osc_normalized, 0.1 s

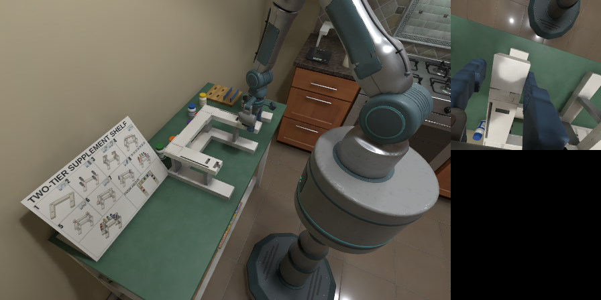R 440 -159 155, 1 0 -100, -3 100 0, 68. Base. Camera 205 615 844, 29 -63 -72, -89 -45 4

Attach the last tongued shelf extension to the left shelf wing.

[0.000, -0.038, 0.092, 0.000, 0.000, 0.000, -0.51, 0.000, 0.000, 0.000]
